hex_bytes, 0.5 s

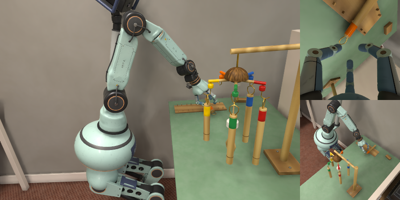R 289 548 1104, 53 84 8, 84 -54 10, 46, tips 0 -30 146, 27 16 146, -27 15 147. Base. Camera 641, -4 42 91, 100 9 0

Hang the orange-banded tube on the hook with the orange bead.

C148A095DAC084E9BCADE800800800800800800800800800800800800
